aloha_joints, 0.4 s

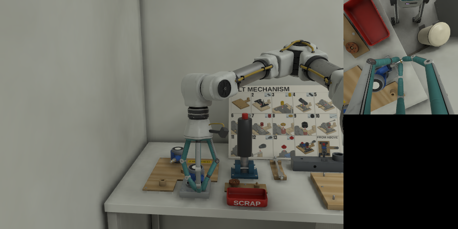R joints 122 54 -109 128 102 -77 16, 510 -169 831, -4 9 -100, 57 82 5, 10, tips 0 -11 199, 10 6 199, -11 6 199. Torso joints 212. Base. Camera 64 679 1277, 52 -82 -23, -85 -52 -3
[2.123, 0.934, -1.908, 2.234, 1.783, -1.341, 0.276, 0.06, 0.000, -0.011, 0.199, 0.010, 0.006, 0.199, -0.011, 0.006, 0.199, 0.212, 0.000, 0.000, 0.000]

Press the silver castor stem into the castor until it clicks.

[2.186, 0.924, -1.839, 2.195, 1.882, -1.443, 0.074, 0.00, 0.000, -0.006, 0.197, 0.005, 0.002, 0.197, -0.003, 0.002, 0.196, 0.213, 0.000, 0.000, 0.000]
